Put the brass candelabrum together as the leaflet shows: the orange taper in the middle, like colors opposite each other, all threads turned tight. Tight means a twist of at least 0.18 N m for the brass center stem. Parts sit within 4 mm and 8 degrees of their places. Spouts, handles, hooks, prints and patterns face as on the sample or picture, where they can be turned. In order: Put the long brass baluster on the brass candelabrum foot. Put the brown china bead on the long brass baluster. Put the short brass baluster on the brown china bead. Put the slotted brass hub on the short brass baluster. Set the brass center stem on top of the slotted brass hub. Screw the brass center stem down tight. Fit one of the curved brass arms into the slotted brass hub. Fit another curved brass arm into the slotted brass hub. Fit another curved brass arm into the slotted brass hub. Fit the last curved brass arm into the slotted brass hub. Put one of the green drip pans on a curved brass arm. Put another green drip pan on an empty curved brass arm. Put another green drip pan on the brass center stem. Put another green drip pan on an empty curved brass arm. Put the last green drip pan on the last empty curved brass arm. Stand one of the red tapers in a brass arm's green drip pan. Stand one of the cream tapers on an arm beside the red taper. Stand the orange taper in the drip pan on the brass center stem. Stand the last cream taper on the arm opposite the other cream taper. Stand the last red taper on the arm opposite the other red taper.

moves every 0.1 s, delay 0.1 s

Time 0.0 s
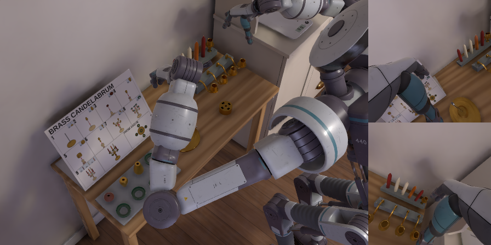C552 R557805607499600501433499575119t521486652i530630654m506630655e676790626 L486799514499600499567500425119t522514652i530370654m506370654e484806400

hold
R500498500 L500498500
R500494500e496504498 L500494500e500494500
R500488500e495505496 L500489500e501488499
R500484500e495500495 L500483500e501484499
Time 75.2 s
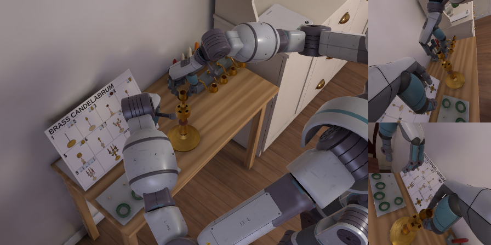C552 R497798516500600500400500507016t522532653i524581654m509556581e624776560 L473792473500600500498500400044t521474653i530410654m506410654e502766343

Rt483508500i516492500
Rt488510500i511491500m500500502
Rt497509500i503492499
Rt504509499i496491498m500500502
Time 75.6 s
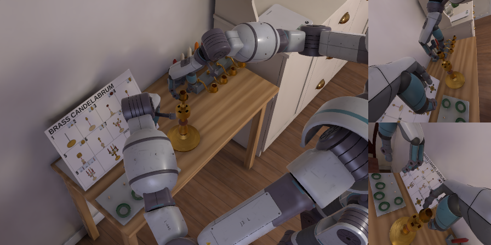C552 R497798516501600500400501507008t504537653i542575655m509556584e624776560 L473793473500600500498500400044t521474653i530410654m506410654e502766343

Rt508509500i494490498
Rt507505500i494492498
Rt507503500i495493498
Rt507502499i494494497
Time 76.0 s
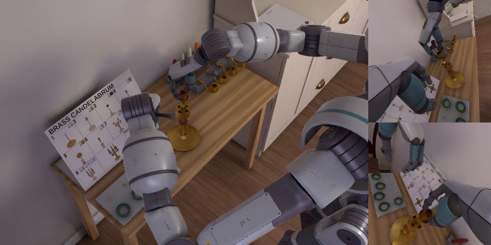C552 R497798516500600500400500507000t507544653i540572655m509556585e624776560 L473793473500600500498500400044t521474653i530410654m506410654e502766343

Rt509502499i493495497
Rt510502499i492495497
Rt511502499i492495497m500500501
Rt512504498i493494497
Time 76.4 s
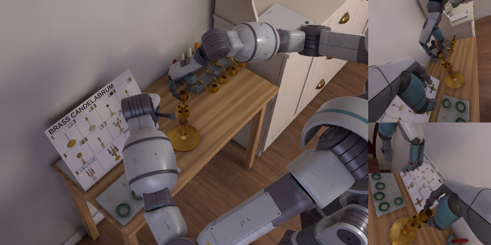C552 R497798516500600500400500507006t511540653i534575655m509556586e624776560 L473793473500600500498500400044t521474653i530410654m506410654e502766343

Rt511505498i493493497
Rt510506498
Rt505498500i497501500
R500499499t503495500i500504500
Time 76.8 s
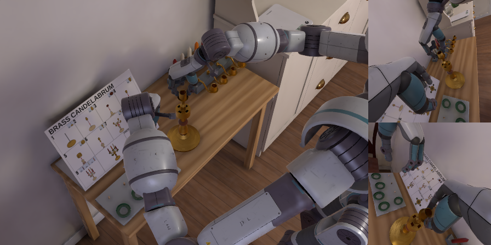C552 R497798516500600500400500507011t520535653i524577654m509556586e624776560 L473793473500600500498500400044t521474653i530410654m506410654e502766343

Rt501495500i501505500
Rt495497500i505503500
Rt488502500i512499500
Rt483507500i516493500
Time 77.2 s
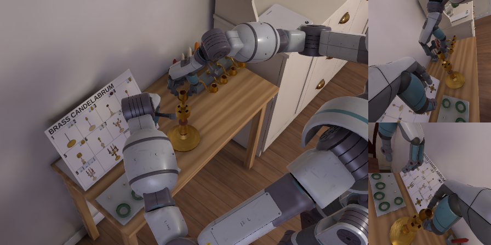C552 R497798516500600500400500507018t522530653i525581654m509556587e624776560 L473792473500600500498500400044t521474653i530410654m506410654e502766343

Rt485510500i514491500
Rt493510500i506491500
Rt502510500i498491499
Rt507510499i494490498
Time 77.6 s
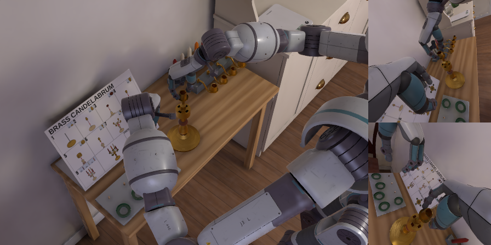C552 R497798516501600500400501507006t503539653i543574655m509556587e624776560 L473793473500600500498500400044t521474653i530410654m506410654e502766343

Rt508505500i494492498
Rt507503500i495493498
Rt507502500i494494498
Rt508501499i493495497
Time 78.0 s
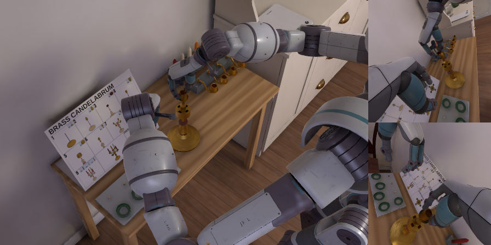C552 R497798516500600500400500507000t507544653i540572655m509556587e624776560 L473793473500600500498500400044t521474653i530410654m506410654e502766343

Rt509501499i492495497
Rt511502499i493495497
Rt512503499i493494498
Rt511505498i493493497
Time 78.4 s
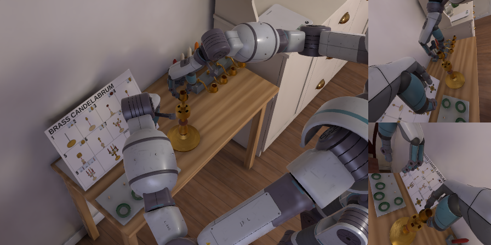C552 R497798516500600500400500507007t512539653i533576655m509556587e624776560 L473793473500600500498500400044t521474653i530410654m506410654e502766343

Rt510506498i494493497
Rt506498500i496501500
Rt504496500i499503500
Rt502495500i500505500
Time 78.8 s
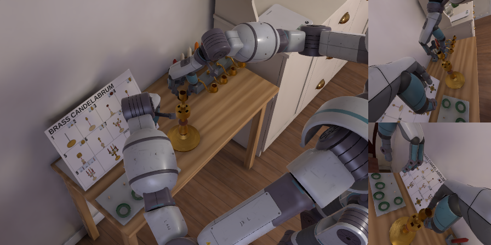C552 R497798516500600500400500507012t520535653i524577654m509556587e624776560 L473793473500600500498500400044t521474653i530410654m506410654e502766343

Rt498497500i503503500
Rt491500500i509500500
Rt484505500i514495500
Rt483509500i515492500
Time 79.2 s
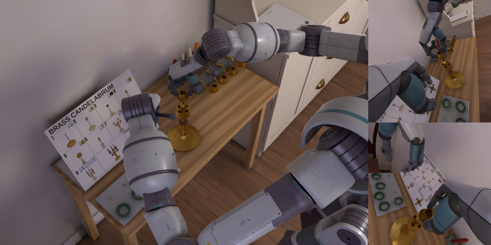C552 R497798516500600500400500507018t519530653i528582655m509556587e624776560 L473793473500600500498500400044t521474653i530410654m506410654e502766343

Rt490510500i510491500
Rt499509500i502492499
Rt506510499i496491498
Rt507509499i493490497
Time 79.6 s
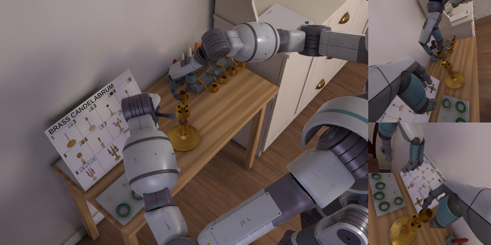C552 R497798516500600500400500507003t504540654i543573655m509556587e624776560 L473793473500600500498500400044t521474653i530410654m506410654e502766343

Rt506504500i494493498
Rt507502500
Rt508501500i494495498
Rt509501499i493495497
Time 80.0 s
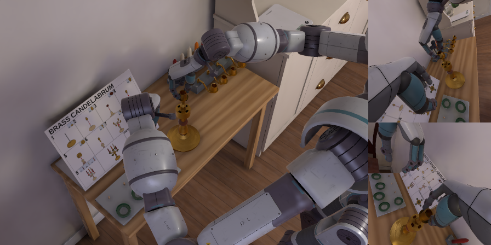C552 R497798516500600500400500507000t507543653i539572655m509556587e624776560 L473793473500600500498500400044t521474653i530410654m506410654e502766343

Rt510502499i492495497
Rt511503498i492494497
Rt512504498i493494497
Rt511505498i494493497
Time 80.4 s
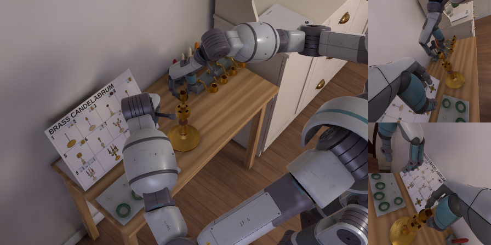C552 R497798516500600500400500507007t512539653i533576655m509556587e624776560 L473793473500600500498500400044t521474653i530410654m506410654e502766343

Ri496493498
Rt504498500i497502500
Rt502495500i499505500
Rt500495500i501505500
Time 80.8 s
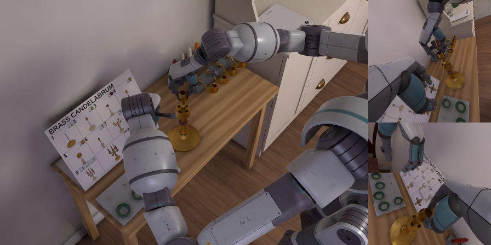C552 R497798516500600500400500507012t521535653i524577654m509556587e624776560 L473793473500600500498500400044t521474653i530410654m506410654e502766343

Rt494498500i507502500
Rt487503500i513497500
Rt483508500i516492500
Rt487510500i512491500
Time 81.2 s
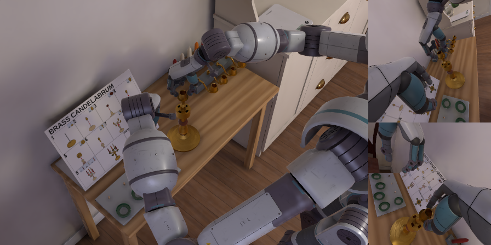C552 R497798516500600500400500507017t516531653i531581654m509556587e624776560 L473793473500600500498500400044t521474653i530410654m506410654e502766343

Rt495509500i505492500
Rt503509500i497491499
Rt507509499i494490498
Rt508505500i494492498
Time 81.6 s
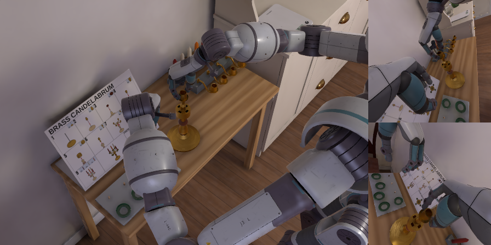C552 R497798516500600500400500507002t505542653i542572655m509556587e624776560 L473793473500600500498500400044t521474653i530410654m506410654e502766343

Ri495494498
Rt507502500i494495498
Rt508502499i493495497
Rt510501499i493495497
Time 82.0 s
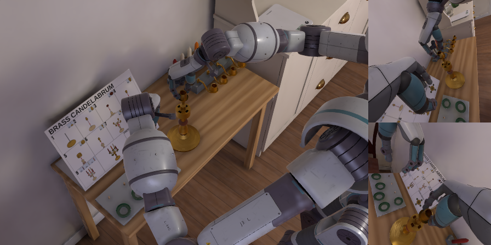C552 R497798516500600500400500507001t508543654i538573655m509556587e624776560 L473793473500600500498500400044t521474653i530410654m506410654e502766343

Rt511502499i493495497
Rt512503498i493494497
Rt511505498i493493497
Rt509506498i494493498
